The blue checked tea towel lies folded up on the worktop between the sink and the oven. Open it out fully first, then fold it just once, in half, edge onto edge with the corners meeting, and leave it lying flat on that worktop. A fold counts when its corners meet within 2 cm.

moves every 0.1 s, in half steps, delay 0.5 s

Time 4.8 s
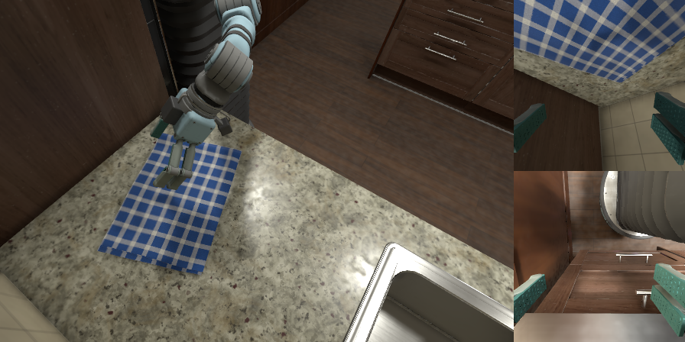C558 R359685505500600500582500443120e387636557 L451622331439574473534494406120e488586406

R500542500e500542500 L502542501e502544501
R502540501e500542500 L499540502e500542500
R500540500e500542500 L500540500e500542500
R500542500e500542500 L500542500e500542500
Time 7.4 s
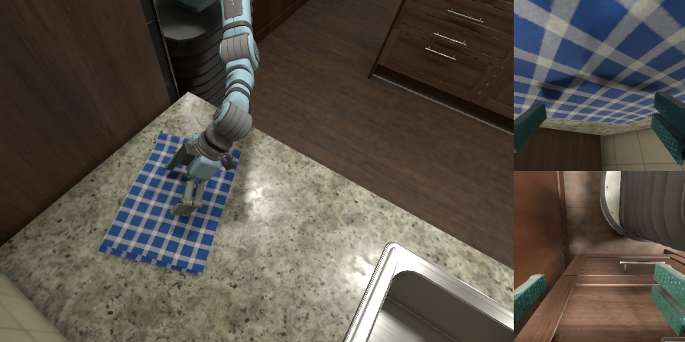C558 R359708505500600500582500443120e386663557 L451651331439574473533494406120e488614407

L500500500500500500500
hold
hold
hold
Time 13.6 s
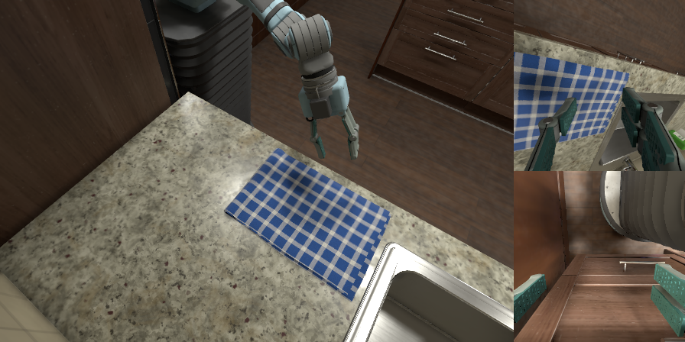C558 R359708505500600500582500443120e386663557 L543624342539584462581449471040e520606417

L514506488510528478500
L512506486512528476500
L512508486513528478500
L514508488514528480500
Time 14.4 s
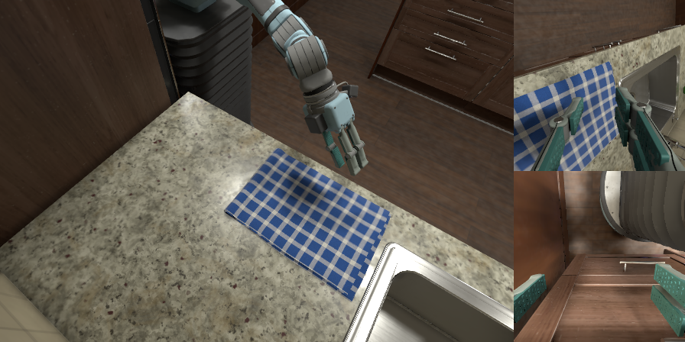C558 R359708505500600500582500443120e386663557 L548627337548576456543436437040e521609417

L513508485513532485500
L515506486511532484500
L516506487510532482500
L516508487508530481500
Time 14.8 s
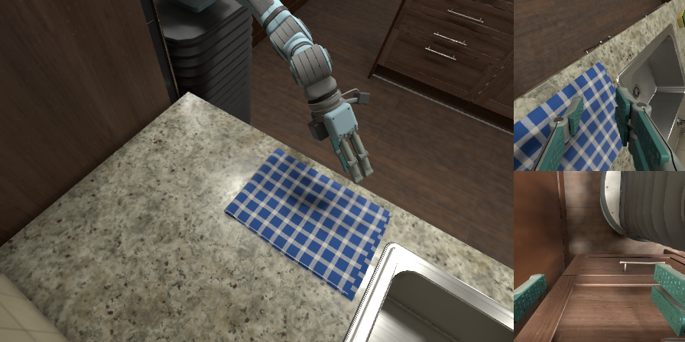C558 R359708505500600500582500443120e386663557 L551629334549574454519439423040e519609417

L515508486509528480500
L515506486510528475500
L512506486510528475500
L514508488510526475500
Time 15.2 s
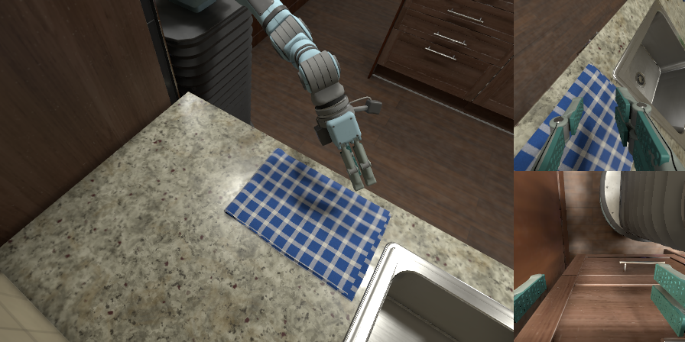C558 R359708505500600500582500443120e386663557 L554631331547573450492446416040e520608417

L514506488509526477500
L514506488509528477500
L515508486510528475500
L514510488510528475500
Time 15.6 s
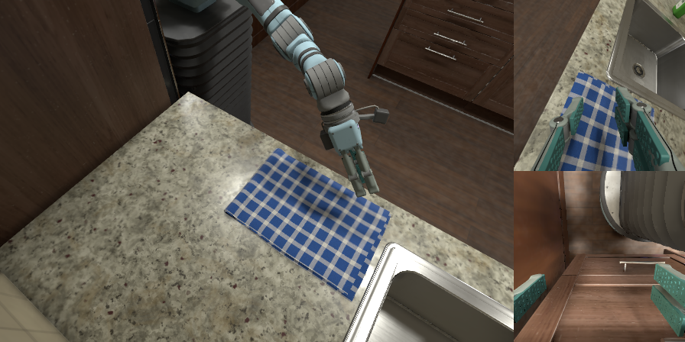C558 R359708505500600500582500443120e386663557 L557633328547569445466457416040e520609417

L511512488510528478500
L512518489507524483500
L511528491502520490500
L509546494500514497500
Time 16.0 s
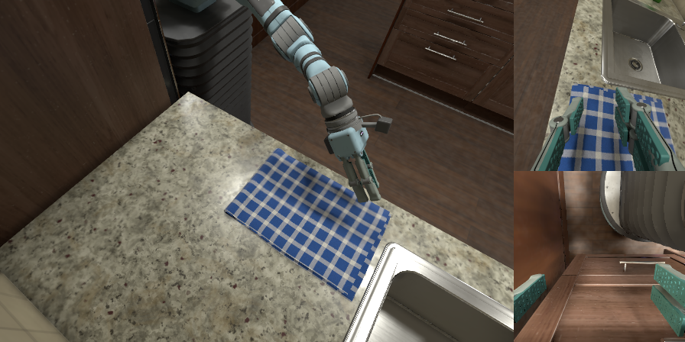C558 R359708505500600500582500443120e386663557 L560635326548565441444471423040e520609417

L505556496496508502500
L503540500495502504500
L499516502
hold
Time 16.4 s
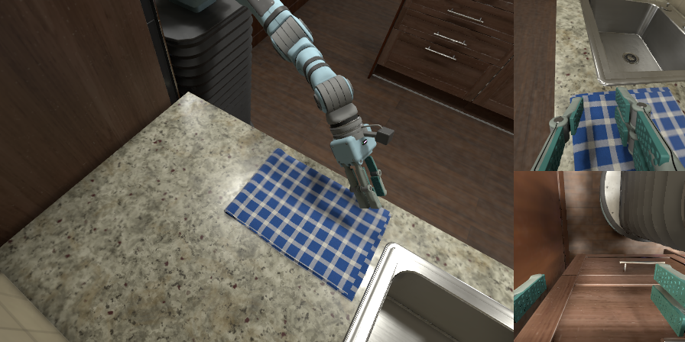C558 R359708505500600500582500443120e386663557 L563639323545562436427483433040e521610418

hold
L499504502
L500512500500500503500
L498516499
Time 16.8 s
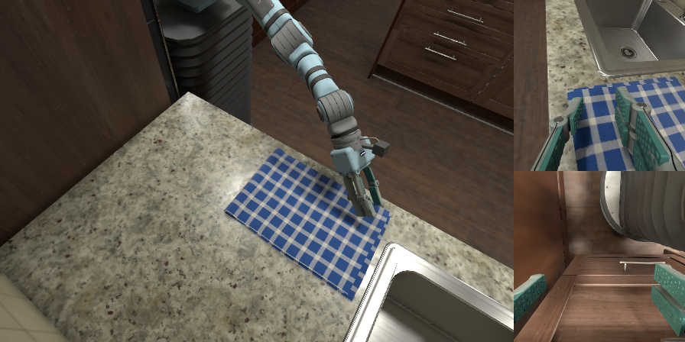C558 R359708505500600500582500443120e386663557 L564647323542561433425481436040e521612419

L498514499
L499510502
L499506502
hold
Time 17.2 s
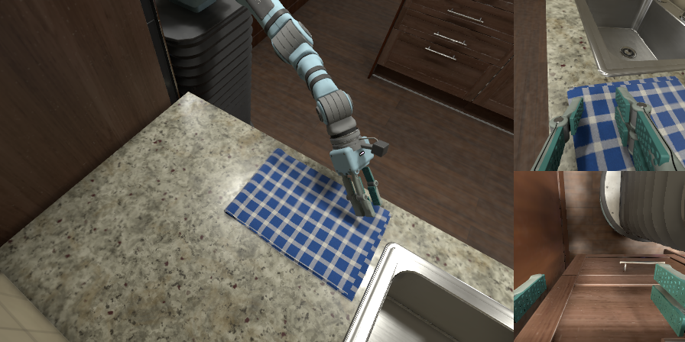C558 R359708505500600500582500443120e386663557 L564648323541562433426480436040e521612419

L500504500
hold
hold
L502506501500500503500
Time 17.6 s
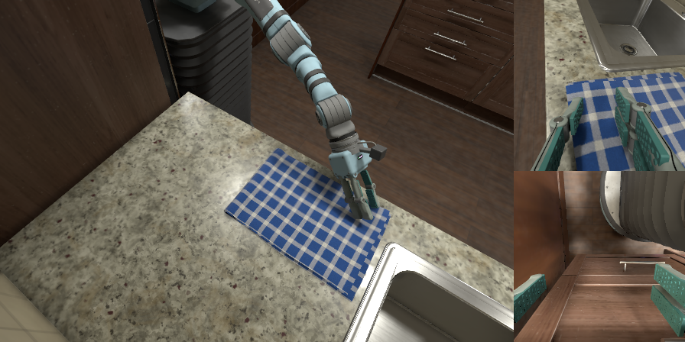C558 R359708505500600500582500443120e386663557 L563650323541562433426480436040e520613418

L503508500499502504500
hold
L500508500500500500500
hold
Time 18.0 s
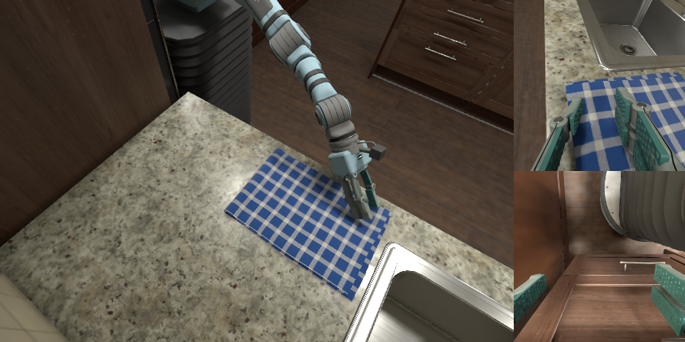C558 R359708505500600500582500443120e386663557 L563650323541562433426480436040e520613418

hold
hold
hold
L503508500500500503492
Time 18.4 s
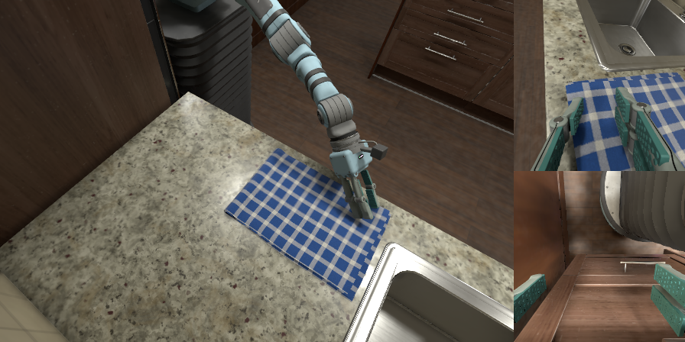C558 R359708505500600500582500443120e387663557 L563650323540561432425478437040e520613418

L503510500499500504500
L501510498498500506490
L501510498497498508492
L503510500496500509490
L503510500495500511500
L504512501492500511490
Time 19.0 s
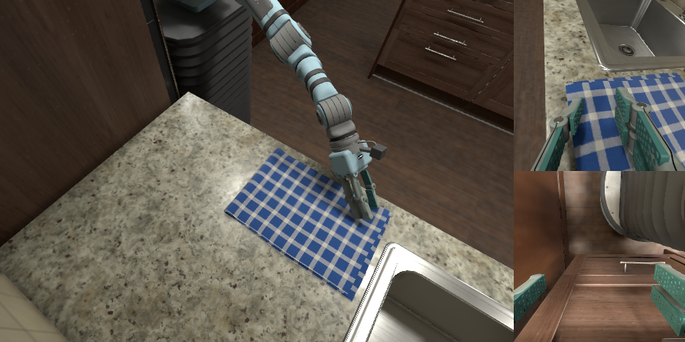C558 R359708505500600500582500443120e386663557 L564650323539561431426477437038e521613419

L504512501490500515500
L504512501489500516492
L503512500489500516493
L504514501492500514500
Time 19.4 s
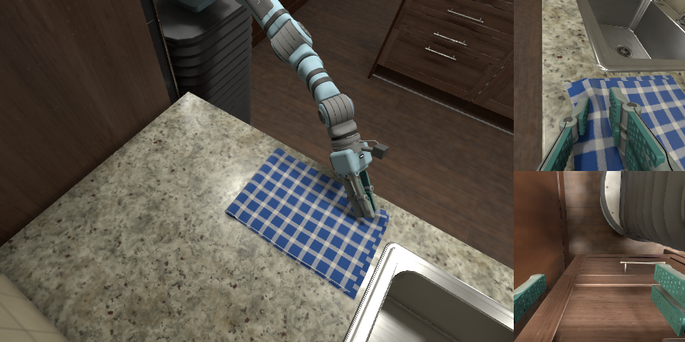C558 R359708505500600500582500443120e387663557 L563650322536560429427470438022e522613420

L503512500496500509500
hold
hold
hold
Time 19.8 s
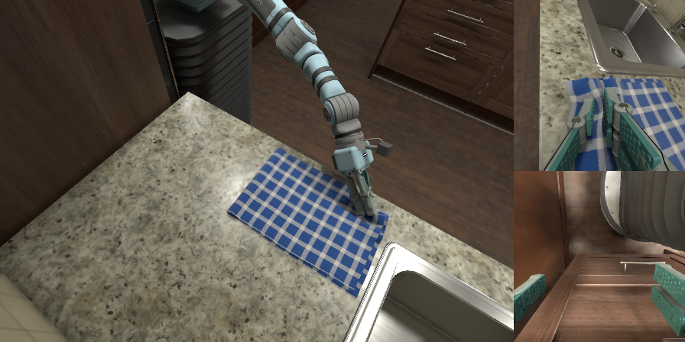C558 R359708505500600500582500443120e386663557 L563651322530557423431457442006e526613423

hold
L484498499510500500500
L466484500518498498500
L455464498519496497500
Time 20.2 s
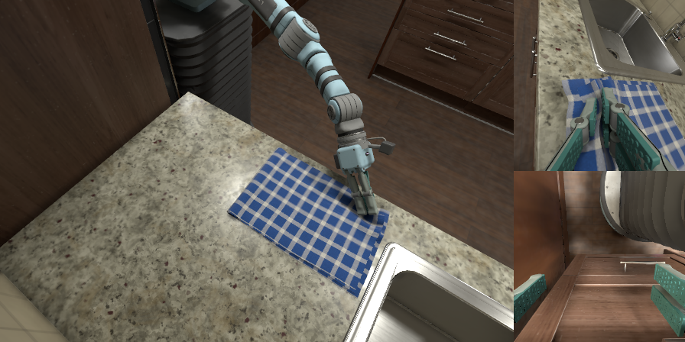C558 R359708505500600500582500443120e386663557 L564651323527555421434450444006e526613423

L450446499518494495500
L446438501515496496495
L448438501512496496500
L468460500
L491486499
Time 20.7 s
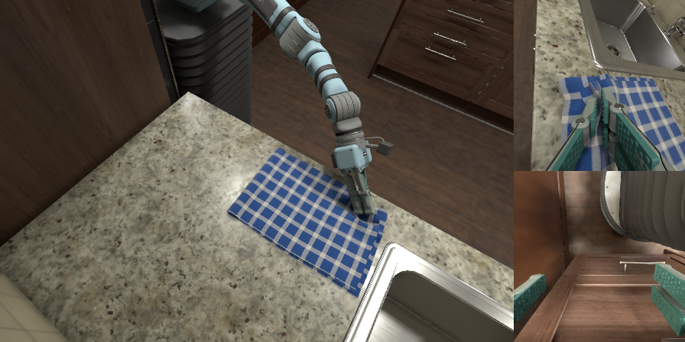C558 R359708505500600500582500443120e387663557 L559649322528561426434456439004e526612423

L501498498500500500500
hold
hold
hold
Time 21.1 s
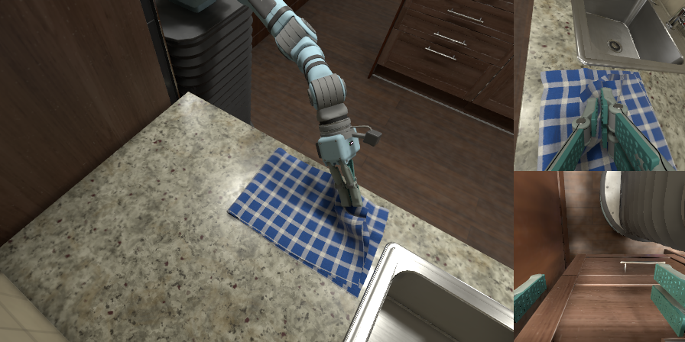C558 R359708505500600500582500443120e387663557 L549637322532567433435464433002e522610419

hold
hold
L498500499
hold
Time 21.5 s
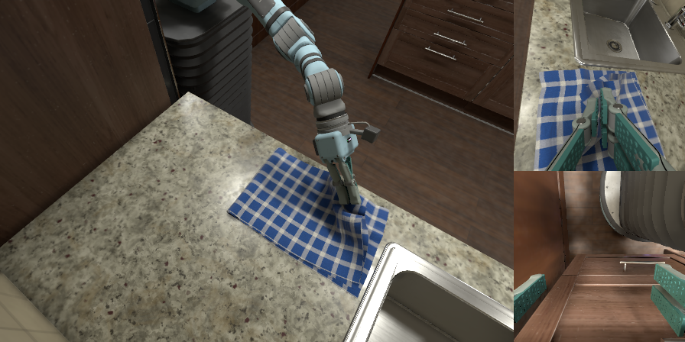C558 R359708505500600500582500443120e387663557 L549636322532567433435464433002e522610419

hold
hold
hold
hold
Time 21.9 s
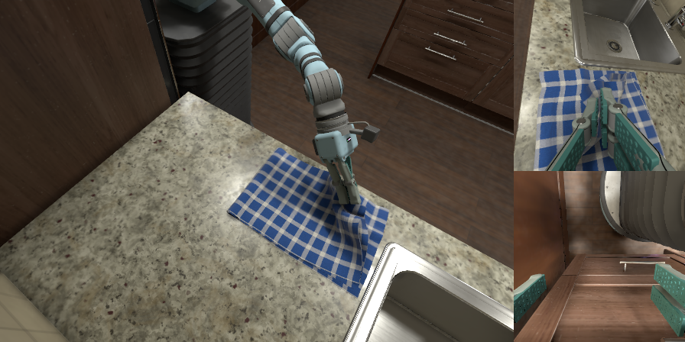C558 R359708505500600500582500443120e386663557 L549636322532567433435464433002e522610419

L467472502508500513500
L434444503514502525500
L417432508517502529500
L413432513517502529500
L410436520517500529500
L410438525515500528500
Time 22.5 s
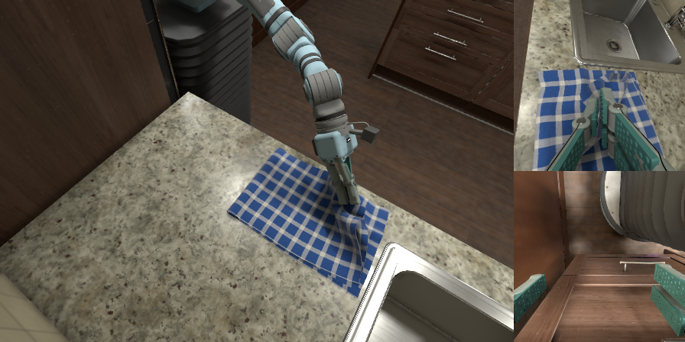C558 R359708505500600500582500443120e386663557 L548636322532568434436464432002e520609417

L410442527509500526500
L409444532503500527500
L412454536493500524500
L415466541487500522500
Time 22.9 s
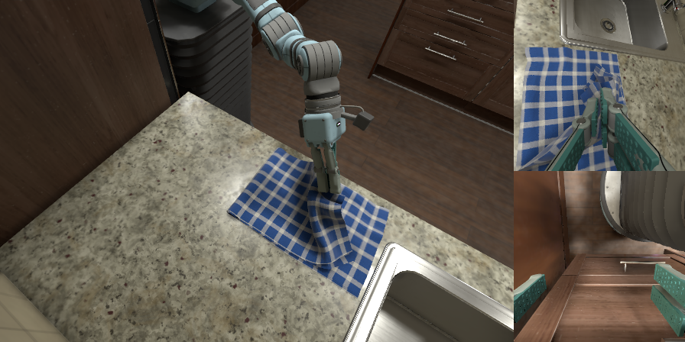C558 R359708505500600500582500443120e387663557 L531622324516580442443459429002e510601410

L416484554485500521500
L419502563491500520500
L424524571500500517500
L430540576513500516500
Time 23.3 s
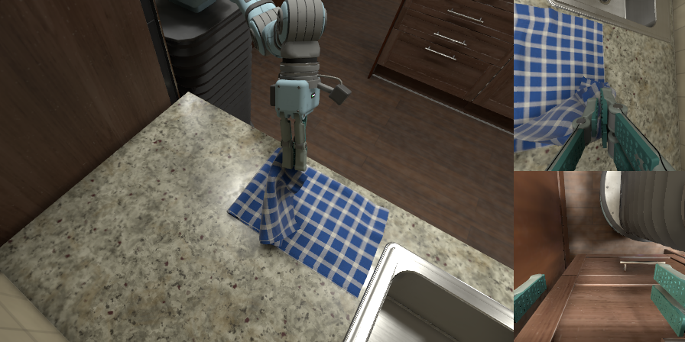C558 R359708505500600500582500443120e387663557 L512610330502583445452452427002e507601409

L441548574525502517500
L449548569532504520500
L454546566536504522500
L458546563537504521500
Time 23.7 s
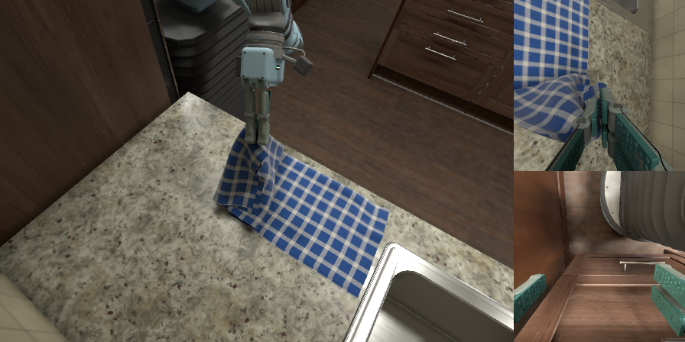C558 R359708505500600500582500443120e386663557 L495607342494576436460439432002e518609415

L462544559535504520500
L462542559533504518500
L463540557531502515500
L464540558529500511500
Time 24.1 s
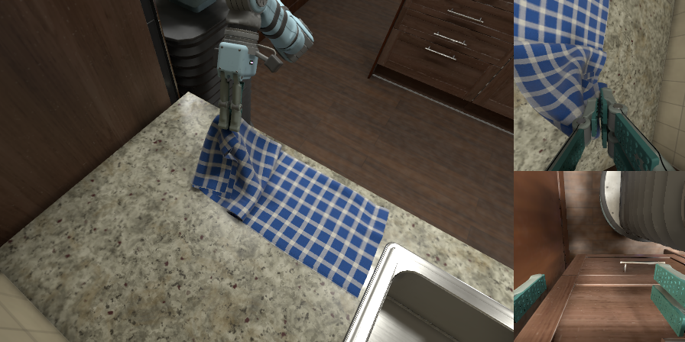C558 R359708505500600500582500443120e386663557 L482617356484584448467446423002e522610419

L464542558526500508500
L464542558520500507500
L464540558514498505500
L463540560512496504500
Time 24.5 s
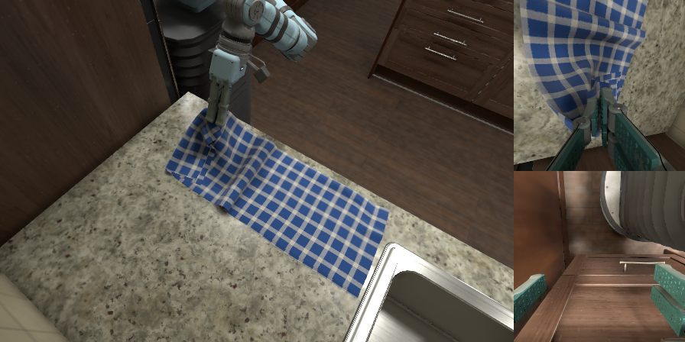C558 R359708505500600500582500443120e386663557 L474626369471591469471461413002e524611420

L464540558
L463542560506498502500
L466540559506496502500
L467538558506496502540
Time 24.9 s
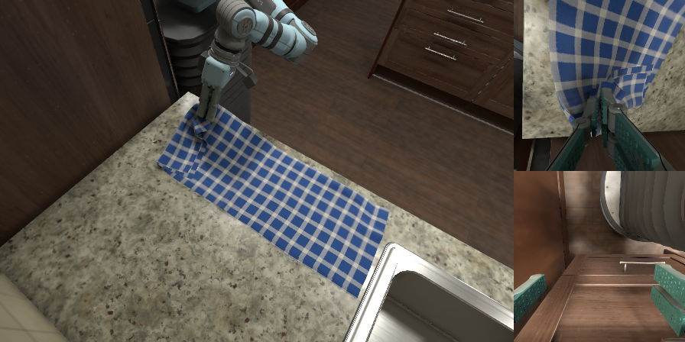C558 R359708505500600500582500443120e386663557 L466636382467593483474474407002e525614423

L476522537503498502540
L487504515502500501538
hold
L496492502504500501500
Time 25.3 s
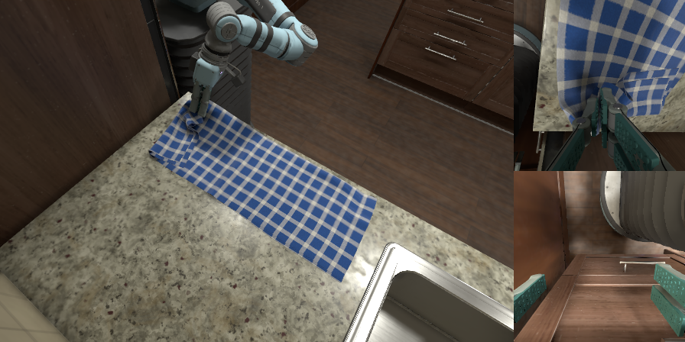C558 R359708505500600500582500443120e387663557 L459644392466593485477477406002e525620425

L499464502514502508500
L503436500524506514500
L513424495530508516500
L528426491533506516500
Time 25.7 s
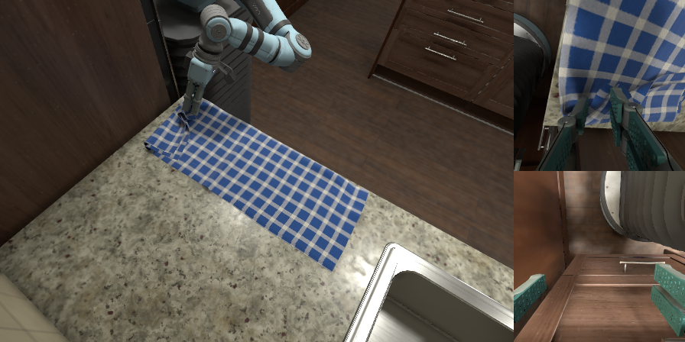C558 R359708505500600500582500443120e387663557 L455648399466593486478478405044e522625426

L552430485531506512500
L567436484527506507500
L548460490517504504500
hold
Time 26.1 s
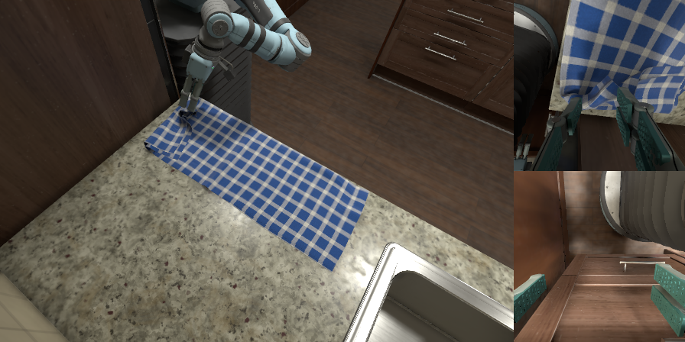C558 R359708505500600500582500443120e387663557 L455638399460592498477488403044e523618422

hold
hold
L512502486487502491540
L524506473474506484540
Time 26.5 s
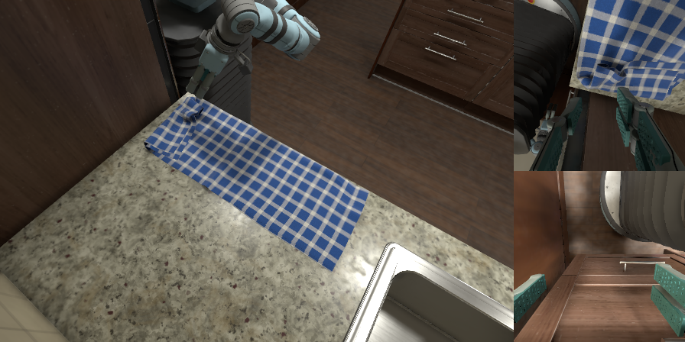C558 R359708505500600500582500443120e386663557 L466624396453586519473506404044e526609422

L528508466468508483540
L530508465468510483532
L532508461468510480500
L534510458469510478500
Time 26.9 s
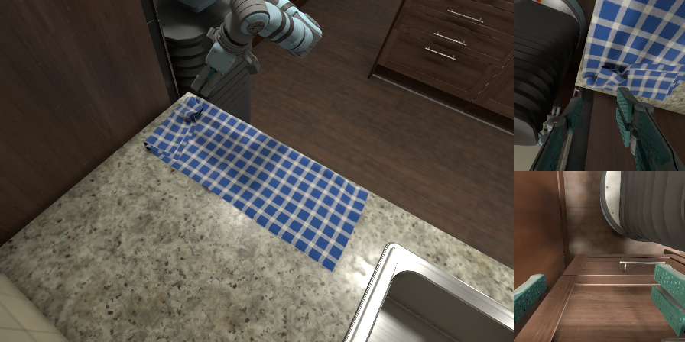C558 R359708505500600500582500443120e386663557 L467624396454587519472507404044e526609421

L534510458470512477500
L533510460470512477500
L532510461471510475500
L532510461471510475500
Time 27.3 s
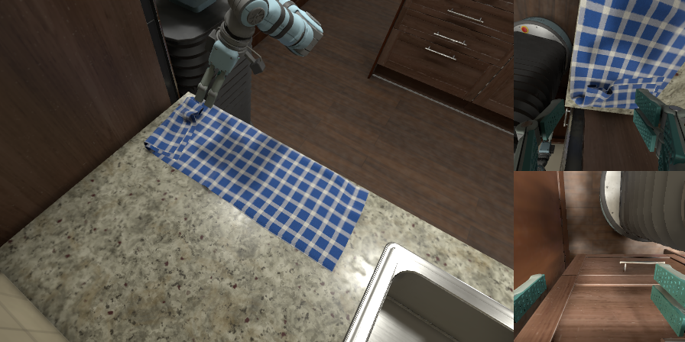C558 R359708505500600500582500443120e386663557 L473626388466594502466489407090e527607422

L532510461474510474500
L535510456475512473500
L540512450478514472500
L546514444481516472500
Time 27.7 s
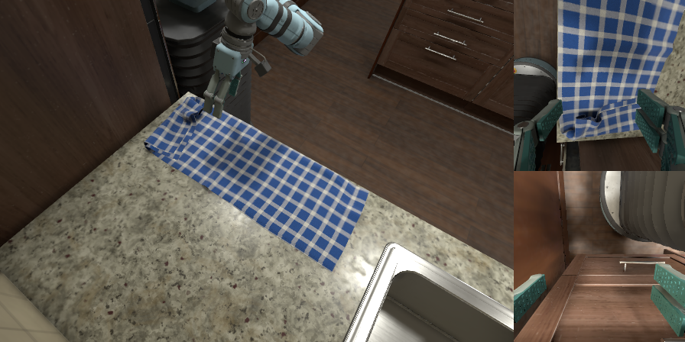C558 R359708505500600500582500443120e386663557 L480628379481597483456476414090e527608422

L548516441483516469500
L546516442483516469500
L544514443482514466500
L545514446484514464500
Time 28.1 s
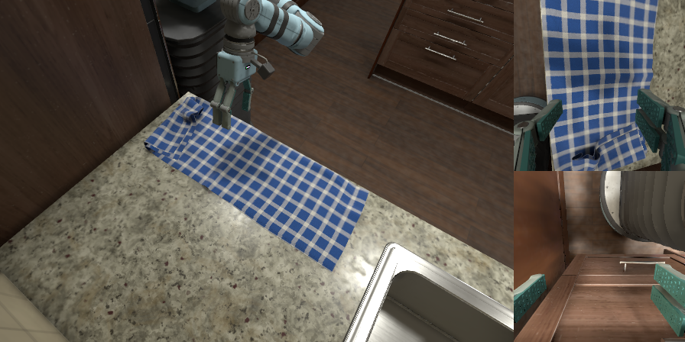C558 R359708505500600500582500443120e386663557 L489631369498594465442471424090e527609423

L544514443485514465500
L546518442487514466500
L544528443489516470500
L543540449490514476500
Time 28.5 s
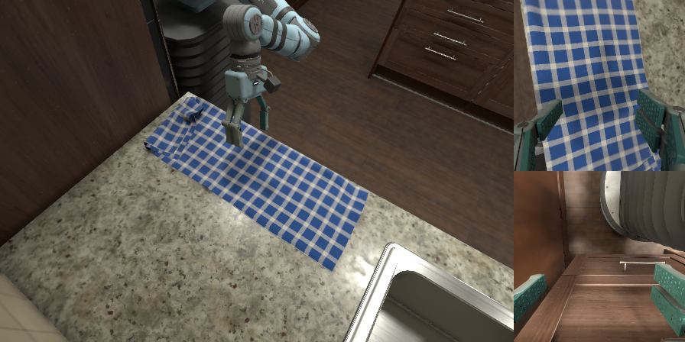C558 R359708505500600500582500443120e386663557 L497634358511589456429476434090e524614422

L527552468491510489500
L511558488493506500500
L501548498
L499530502
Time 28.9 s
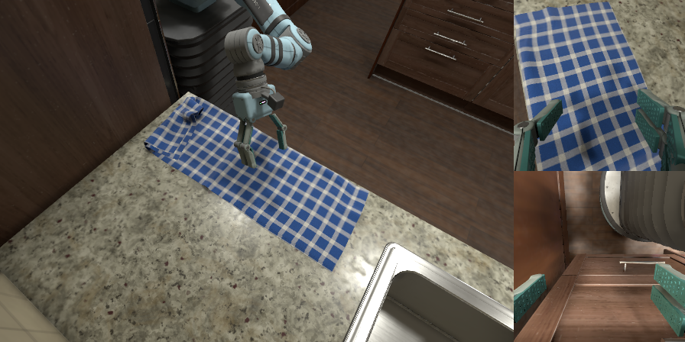C558 R359708505500600500582500443120e386663557 L507638346526581447418489443090e521620422

L499518502
L500510500
L500506500
hold
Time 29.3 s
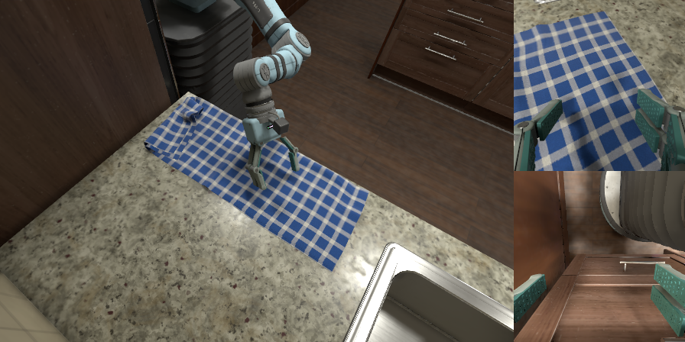C558 R359708505500600500582500443120e386663557 L512649340528576442414492449090e523622425

hold
hold
L500504500
L501506496500502500500
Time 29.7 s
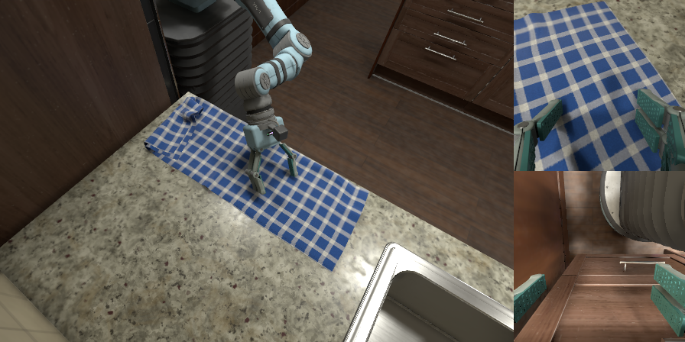C558 R359708505500600500582500443120e386663557 L512652340527576441414492449090e523623426

L494506474500508500500
L488506448500514500500
L485506434498518499500
L483506430492518497500
L485506431490518498500
L485506431488518496500
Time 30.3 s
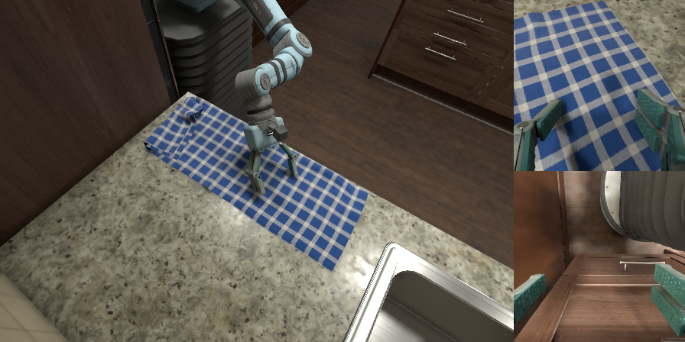C558 R359708505500600500582500443120e387663557 L512652340527576441414492450090e522624425

L484504433483518496500
L484504433481518496500
L485504434481518496500
L486498436481518496500
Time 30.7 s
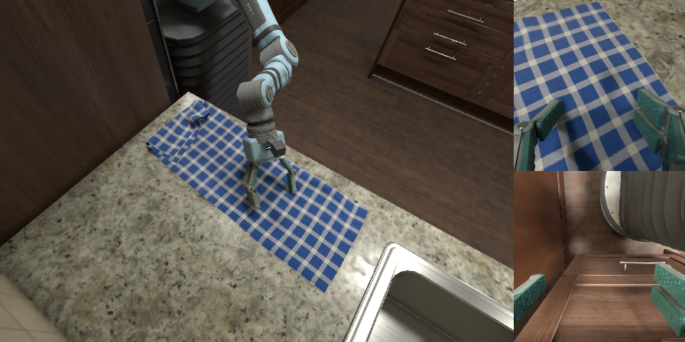C558 R359708505500600500582500443120e387663557 L508652327520574436408492462090e510626418

L490464462481514492500
L494428491485510487500
L486424524490510486500
L472440547495510487500
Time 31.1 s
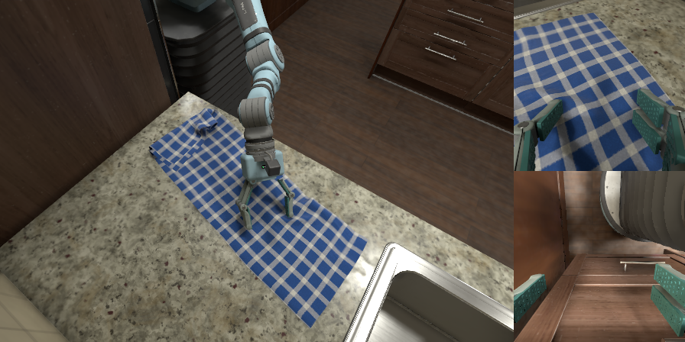C558 R359708505500600500582500443120e386663557 L505652311511566426403491477089e501623413

L461462563499510487500
L452474572502510487500
L449480577502510487500
L448480578502510487500
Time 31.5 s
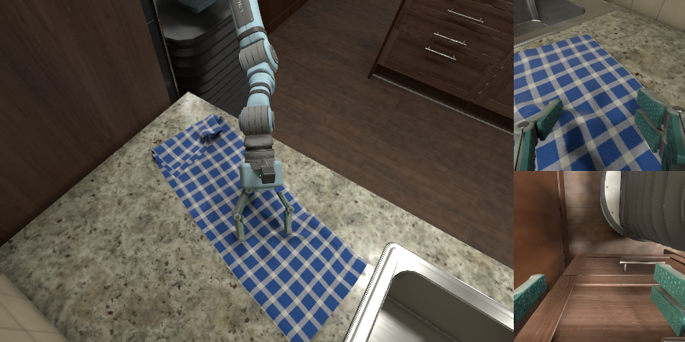C558 R359708505500600500582500443120e387663557 L503643307509558419401495485090e503622413

L447478580505510486500
L452480576504510488500
L470488547503506492500
L490496515
